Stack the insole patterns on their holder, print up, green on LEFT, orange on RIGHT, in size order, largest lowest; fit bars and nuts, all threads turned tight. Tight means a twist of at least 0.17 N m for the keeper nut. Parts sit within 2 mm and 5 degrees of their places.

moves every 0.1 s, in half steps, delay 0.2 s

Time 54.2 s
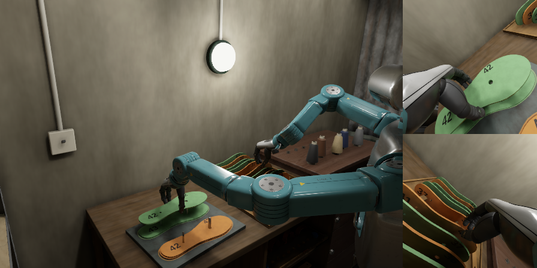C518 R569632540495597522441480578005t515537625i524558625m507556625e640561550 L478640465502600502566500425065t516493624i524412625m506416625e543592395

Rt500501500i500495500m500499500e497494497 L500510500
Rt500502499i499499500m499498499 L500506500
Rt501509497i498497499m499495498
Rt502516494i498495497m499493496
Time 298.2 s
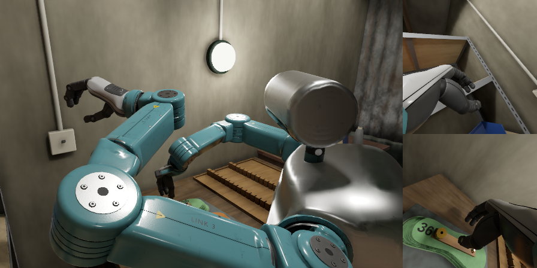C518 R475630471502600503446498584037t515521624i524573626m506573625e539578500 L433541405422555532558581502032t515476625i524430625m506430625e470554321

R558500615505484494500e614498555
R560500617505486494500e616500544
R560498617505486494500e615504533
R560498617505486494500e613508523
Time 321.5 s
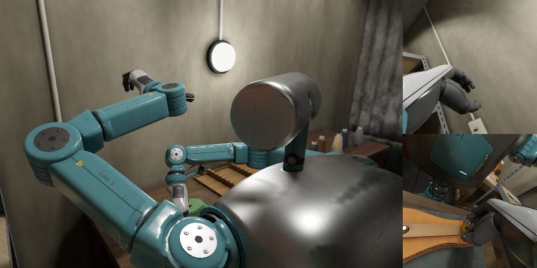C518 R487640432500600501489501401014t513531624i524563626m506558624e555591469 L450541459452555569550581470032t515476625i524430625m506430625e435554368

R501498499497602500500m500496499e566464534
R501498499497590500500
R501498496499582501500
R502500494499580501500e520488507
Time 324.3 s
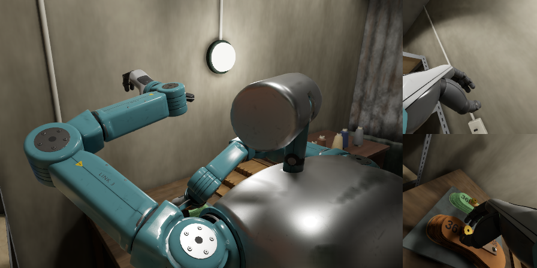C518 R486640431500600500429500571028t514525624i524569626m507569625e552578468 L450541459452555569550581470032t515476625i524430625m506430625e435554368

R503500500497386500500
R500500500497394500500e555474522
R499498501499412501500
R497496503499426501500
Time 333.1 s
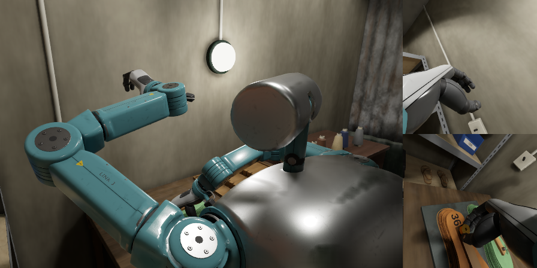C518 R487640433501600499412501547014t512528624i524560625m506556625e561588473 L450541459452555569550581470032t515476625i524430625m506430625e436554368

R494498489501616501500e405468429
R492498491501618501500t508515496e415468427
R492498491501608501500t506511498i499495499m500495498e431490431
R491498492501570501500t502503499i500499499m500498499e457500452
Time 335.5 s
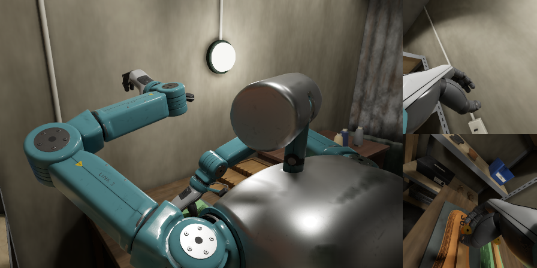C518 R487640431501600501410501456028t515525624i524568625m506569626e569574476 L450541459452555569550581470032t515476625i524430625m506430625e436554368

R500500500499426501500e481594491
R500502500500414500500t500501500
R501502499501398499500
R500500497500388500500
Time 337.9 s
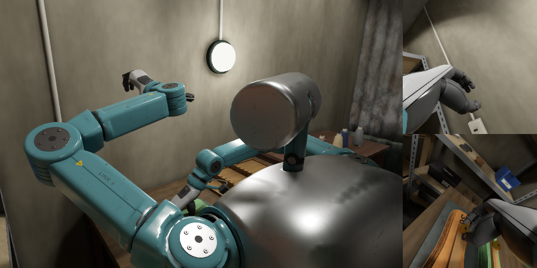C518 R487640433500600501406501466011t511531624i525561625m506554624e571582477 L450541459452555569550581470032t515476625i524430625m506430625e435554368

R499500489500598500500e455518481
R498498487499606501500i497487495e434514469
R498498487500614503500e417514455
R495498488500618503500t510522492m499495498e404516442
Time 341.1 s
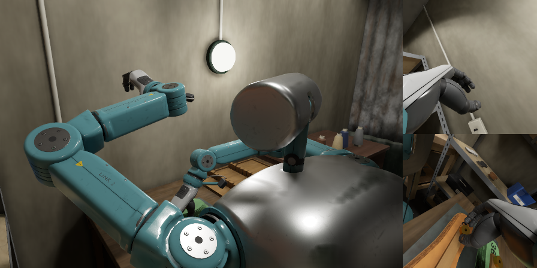C518 R486640431500600500439500421029t515524624i524569625m507569625e566589475 L450541459452555569550581470032t515476625i524430625m506430625e436554368

R500500497500386500500
R500500497501382499500t500503500i500497500m500496500
R500500497501380499500t500505500i500495500m500495500e399474418
R500498497501390499500i500495500m500494500e413464420
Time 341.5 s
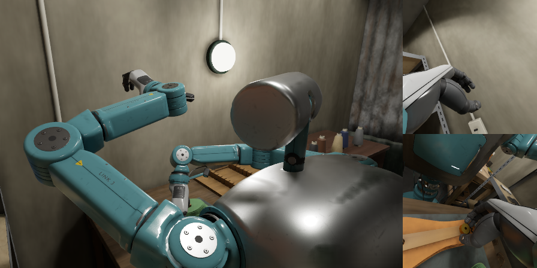C518 R486640431499600500515500401027t515526624i524568625m507568626e549593464 L450541459452555569550581470032t515476625i524430625m506430625e436554368

R500498500501428499500t500504500i500495500m500494500
R501500501501468499500t500504500i500499500m500494500
R501500501503496500500t500499500m500494500
R501500501503518500500m500494500
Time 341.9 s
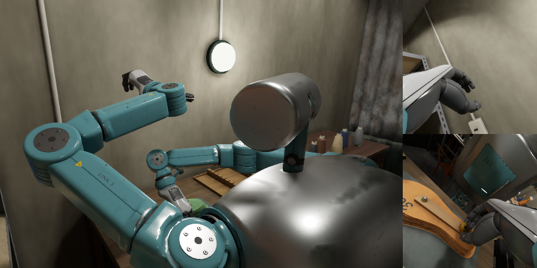C518 R486640431500600499565499424017t515530625i524564626m507560626e537589453 L450541459452555569550581470032t515476625i524430625m506430625e436554368

R499500501501560499500t501506499i499495499m499498499e539502543
R500500503501596499500t502517495i499491497m499495496
R502500504501614499500t502524492i498488496m499492495
R501500501499618499500t504524492i498487496m500492496
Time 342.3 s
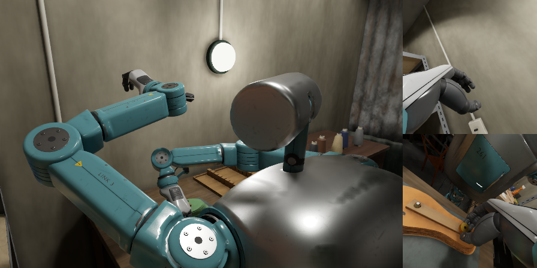C518 R486640431500600501531501405014t514531624i524563626m506556625e544589461 L450541459452555569550581470032t515476625i524430625m506430625e435554368

R501498499497620500500i498487496
R503498497497616500500t506522492i498486496m500495498
R502498494497602500500t507522492e566462534
R501498493497588500500
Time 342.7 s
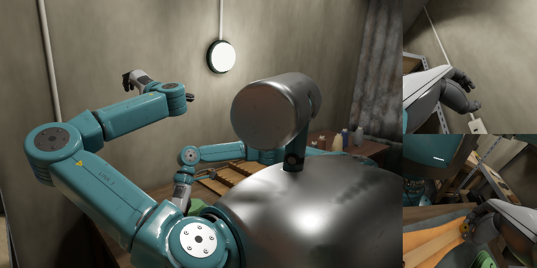C518 R486640432501600501449502414011t512533624i525562625m506554624e564589474 L450541459452555569550581470032t515476625i524430625m506430625e435554368

R502498491499582501500
R501500490499580501500e517486507
R501500490497578500500t510523491e506530502
R499498489497582500500e490538496
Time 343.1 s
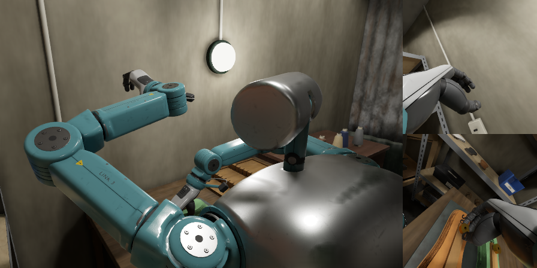C518 R487640433501600501408501460011t511532624i525561625m506554624e570581477 L450541459452555569550581470032t515476625i524430625m506430625e436554368

R499500489499592501500
R498500487499604501500
R495498488499612501500t512524492
R493498486501616501500t507523492i497490496m499493496e408514448
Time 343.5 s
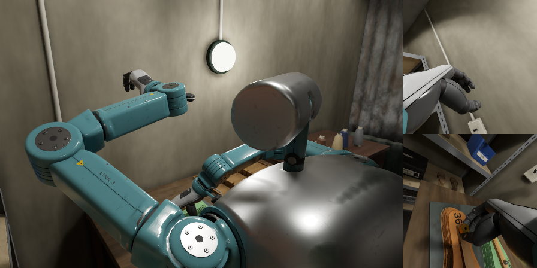C518 R487640433501600500403501526011t510532624i525561625m506554624e566587475 L450541459452555569550581470032t515476625i524430625m506430625e436554368

R492498485501616501500e401500437
R491498486501616501500e404482428
R491498489501618501500e415492427
R490498491501612501500t508517495i498492497m500494497e429488429
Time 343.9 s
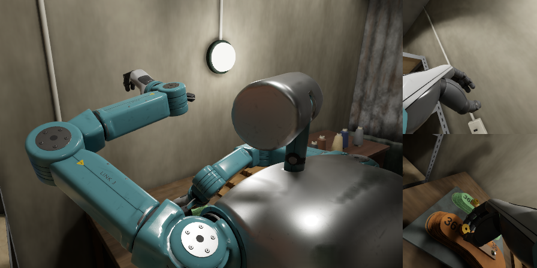C518 R488640432501600500455501589010t507533623i524560625m505555624e547587464 L451541459452555569550581470032t515476625i524430625m506430625e436554368

R490498491501574501500t503505499i499497499m500498499e455484452
R488498492500534503500t501499500i500499500m500499500e477486474
Rt501497501i500501500m500499500
R491498495i500501500m500499499
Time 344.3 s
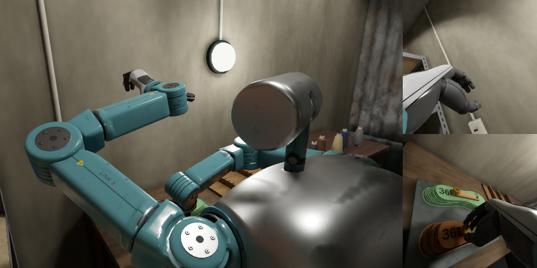C518 R488640432501600500509500600013t505533623i524562625m505559625e538585455 L450541459452555569550581470032t515476625i524430625m506430625e436554368

Rt502497500i500502499m500499498
Rt503495500i500505500m501504499
Rt506494500i500506500m501507499
R494500498500470500500t506497501i500504500m501507499
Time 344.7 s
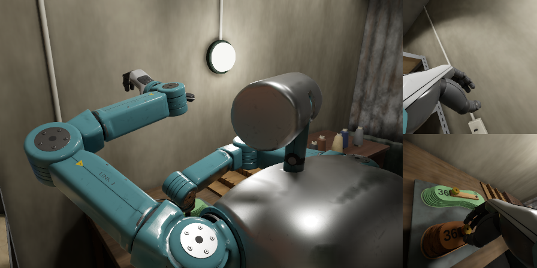C518 R487640432500600500510500599021t507528623i524565625m504563625e538585454 L450541459452555569550581470032t515476625i524430625m506430625e435554368

R496500499500424500500t505499501i500501500m502505499
R500500500500392503500m502502500e557466559
R503500500499384501500t502500500m501499501
R503500500500382500500
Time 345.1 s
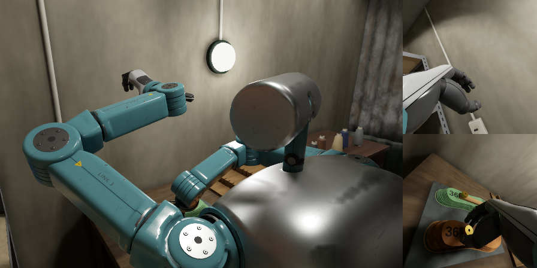C518 R486640431500600500464500593030t513525624i524569625m507570624e544581461 L450541459452555569550581470032t515476625i524430625m506430625e435554368

R500500500500382500500e590484561
R500500500497382500500
R500498500497384500500e576482538
R501500501499396501500e551472521
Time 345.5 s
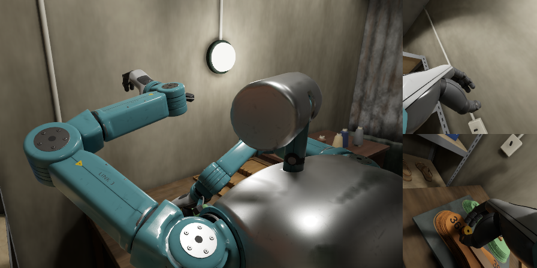C518 R486640431501600500406501533029t515525624i524568625m507569625e561577473 L450541459452555569550581470032t515476625i524430625m506430625e435553368

R499498501499414501500
R499498501497426500500
R497498503496430502500
R496498502499430501500t500501500e499552504
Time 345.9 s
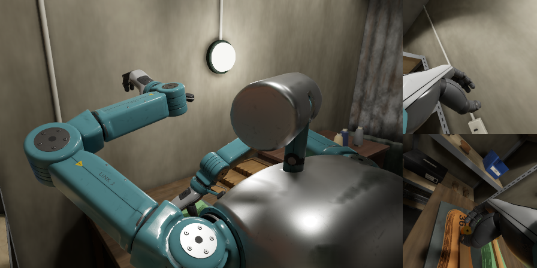C518 R487640431501600501406501467029t515524624i524568625m507569625e569573476 L450541459452555569550581470032t515476625i524430625m506430625e436554368

R497500500499428501500e492586501
R500502500499426499500t500502500e477594490
R500502500500412500500
R500502500500396500500t500502500
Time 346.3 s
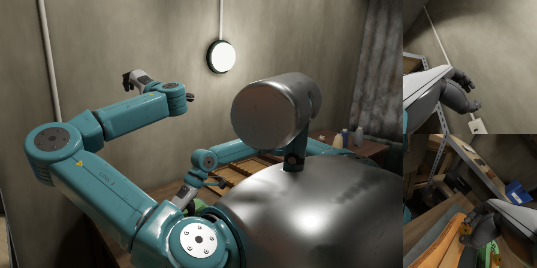C518 R486640431500600500435500424029t515524624i524568625m507569625e567588476 L450541459452555569550581470032t515476625i524430625m506430625e436554368

R499500499500386500500t500502500
R500500497500384500500t500502500i500499500m500498500
R500500497503382500500t500505500i500496500m500495500e402482421
R501500499503384500500t500502500i500496500m500495500e406462416
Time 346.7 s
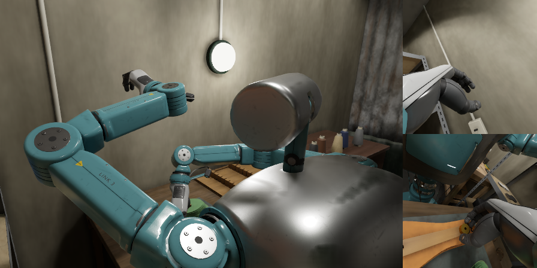C518 R486640431499600499509499400027t515526625i524568625m507568625e550593466 L450541459452555569550581470032t515476625i524430625m506430625e436554368

R500498500501416499500t500499500i500495500m500495500
R499498501503456500500t500498500i500495500m500495500
R500500503503488500500i500498500m500495500
R502500504504508498500i499500500m500494500
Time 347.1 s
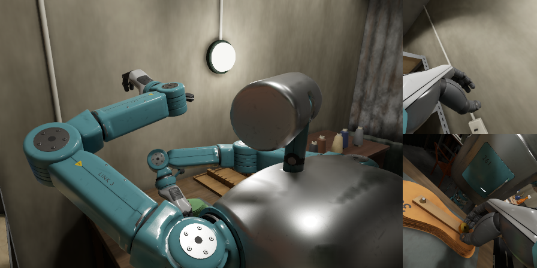C518 R486640431500600498564499423021t515527625i525564626m507562625e537589453 L450541459452555569550581470032t515476625i524430625m506430625e436554368

R500502503503546500500m500494500
R499502501503586500500t500503499i499497499m500499499
R500500503500610500500t501512497i499493498m499496497
R500500503499616499500t502520494i499489497m499492495e595506576
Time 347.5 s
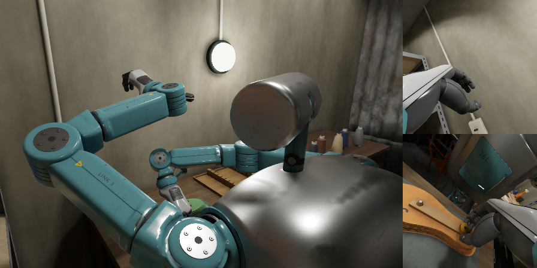C518 R486640431500600501538501407018t515527624i524564626m507557626e543590460 L450541459452555569550581470032t515476625i524430625m506430625e435554368

R501498501499616499500t503523492i498487496m499490495
R503498500499616499500t505521493m500493497
R504498498499606501500t508520493i498488496m500493497e572470540
R505498494497592503500i498487495m500497499
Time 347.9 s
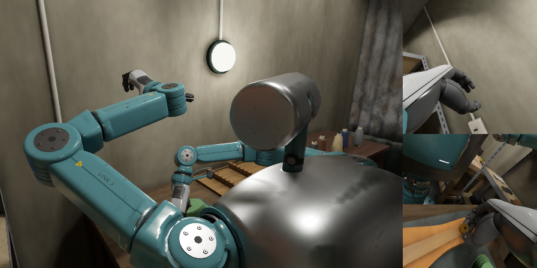C518 R486640432501600501456502410007t510534622i524561625m506551622e562590473 L450541459452555569550581470032t515476625i524430625m506430625e435554368

R505498491497584500500t511518494i497486495
R505498488497580500500i497486495m499499500e522474509
R505498488497578500500t508519494i498488497m499495499e510520504
R503498487497582500500e500562497
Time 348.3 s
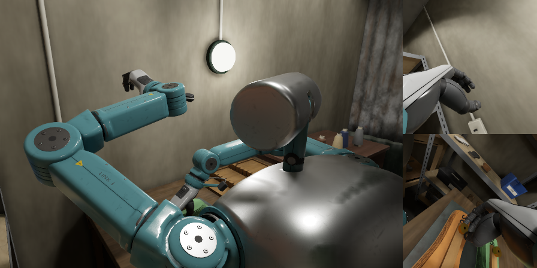C518 R486640433501600501411501455005t508535622i523560625m506549622e570582477 L450541460452555569550581470032t515476625i524430625m506430625e436554368

R502498486500594500500t510520494i498487496m500494498e477562487
R502498486500596500500
R500498484499564501500t512518495i497487496m500493497
R502498483497524503500
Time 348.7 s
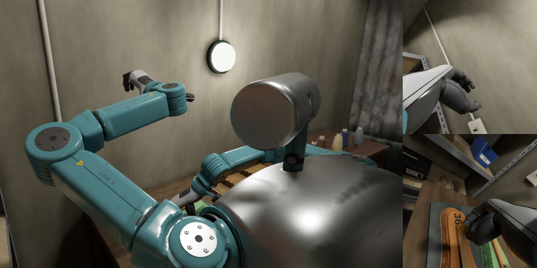C518 R486640433501600501402501518000t504541621i524558625m506549623e567592475 L450541460452555569550581470032t515476625i524430625m506430625e436554368

R502500483499504501500t512513496i498488496m499491496
Ri498488496m499488494
hold
R505504486499496499500t510503500i498495498m500494496
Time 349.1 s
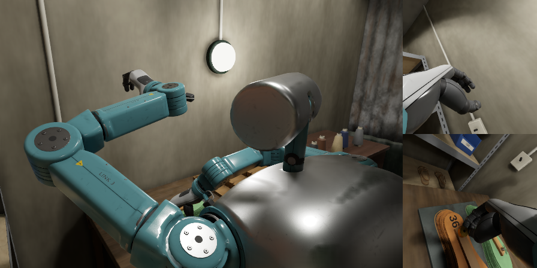C518 R486639433499600501404499530000t505548619i524554625m506553626e565593474 L450541459452555569550581470032t515476625i524430625m506430625e436554368

R505504486499494499500t509489504i500506500m500507499
R505504486499492499500t509478506i501513501m500514500
R503504487499490499500t509474506i501514500m500514500
R503506487497490497500t511472506i500509500
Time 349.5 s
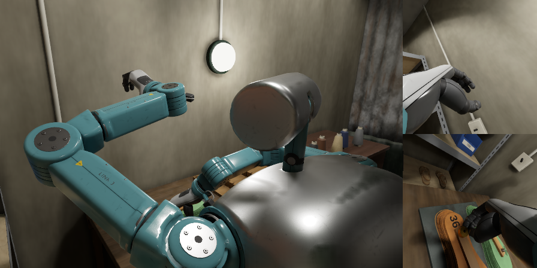C518 R486639433499600501404499527000t505547618i524560625m507559626e565592475 L450541459452555569550581470032t515476625i524430625m506430625e436554368

R505508488497484497500t513475505
R504512493499454499500t516480504
R501512499499424499500t512487502
R500502500499410501500t501503500
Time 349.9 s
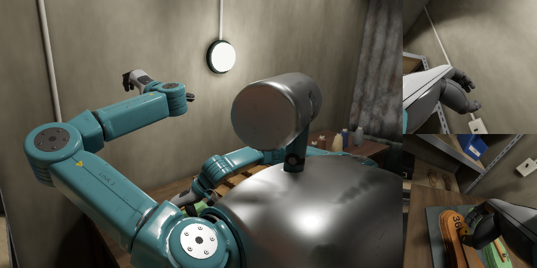C518 R486640431501600500400501509035t517518625i524569625m507568626e568592475 L450541459452555569550581470032t515476625i524430625m506430625e435554368

R499496499497414503500t495509499
R497496500497444503500t494510499
R497498500499478501500
R500500500t499503500
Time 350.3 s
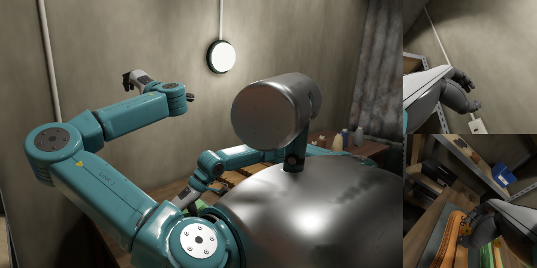C518 R486640431500600500411500455031t516522625i524569625m506568626e571591477 L450541459452555569550581470032t515476625i524430625m506430625e436554368

Rt499503500
R499500501500498500500t499500500i500498500m500497500
R501502501500494500500i500495500m500494500
R504502504500490500500i500495500e504494501
R504502504500498500500i500495500m500494500
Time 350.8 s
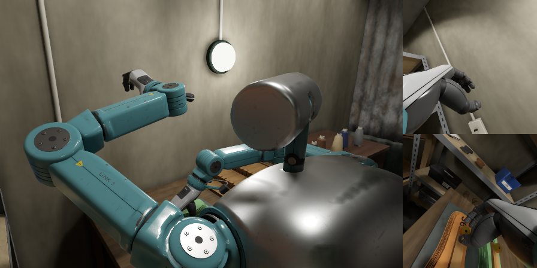C518 R486640431500600500412500452029t515523625i524568625m506566626e571592477 L450541459452555569550581470032t515476625i524430625m506430625e436554368

R501500501500508500500i500495500m500494500
R500500500500520500500i500495500m500494500
R500500500500532500500i500494500m500499499
R503502500501552499500i500494500
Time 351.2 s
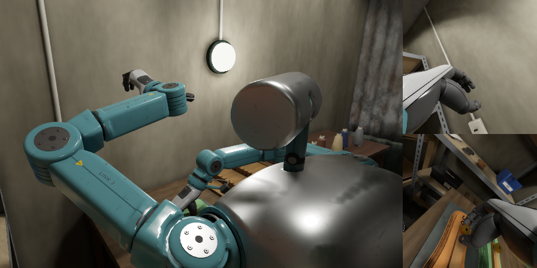C518 R487640431500600500412500453022t515523625i524561626m507560626e572590477 L450541459452555569550581470032t515476625i524430625m506430625e436554368

R504502501501574499500t501509498i499497498m499494497
R501500501500586500500t502521495i497492496m499487495
R500500503500590500500t503531489i496486493m499482492
R500500503500590500500t504532487i496484493m499480490
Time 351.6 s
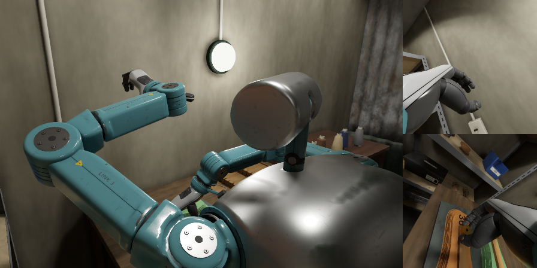C518 R487640431501600500400501494017t515527624i525558626m506560626e569591476 L450541459452555569550581470032t515476625i524430625m506430625e436554368

R501500501503586500500e439506470
R501498501503558500500t503525491i497487495m499484492
Rt502522492i498488495m501485493
Rt503526490i498486494m501483492
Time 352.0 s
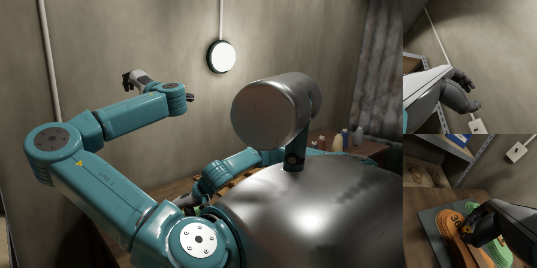C518 R487640431500600500415500553014t515529624i523558625m505559626e559593471 L450541459452555569550581470032t515476625i524430625m506430625e436554368

R501498501500500500500t503529489i497484494m499482491
R501498499500502500500t503531487i497484493m497481490
R500500500500526500500
R501500501499554499500e459504474
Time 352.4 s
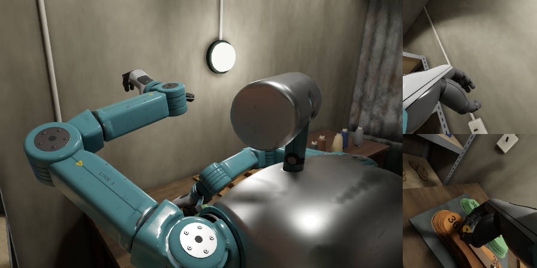C518 R487640432500600500418500557014t515529624i524558625m504558626e558593471 L450541459452555569550581470032t515476625i524430625m506430625e436554368

R500498500499568499500e447484466
R500498500500566500500e447464464
R500498500501544501500t502529488e464470474
R500498500500518500500
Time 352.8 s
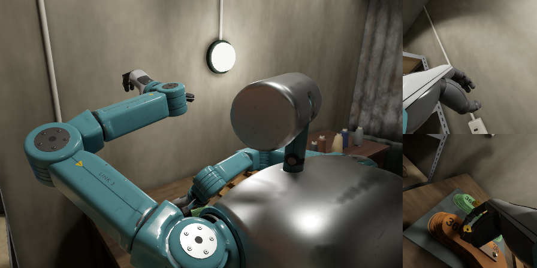C518 R487640432500600499445501584011t515530623i525557625m500556625e549590465 L450541459452555569550581470032t515476625i524430625m506430625e436554368

hold
hold
hold
Rt501529488m505483491
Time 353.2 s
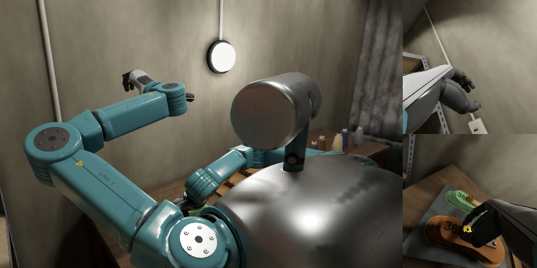C518 R487640432500600500457500590011t515530623i525557625m500556625e547589463 L450541459452555569550581470032t515476625i524430625m506430625e436554368

R500498500500514500500e488486492
R500498500500542500500e470480473
R500500500501562499500
R500500500500570500500e461502460
R501498499500558500500e470488468
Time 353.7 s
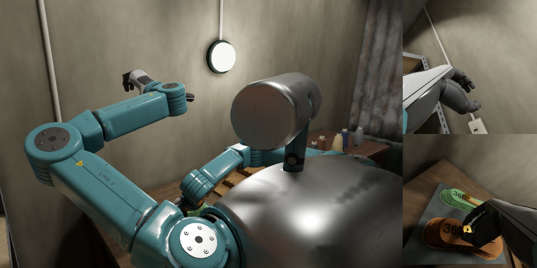C518 R487640432500600500482500598012t512530623i525557625m502557626e542587459 L450541459452555569550581470032t515476625i524430625m506430625e436553368

R501498499500530500500
R501498499500510500500i495484493m503480489
hold
hold
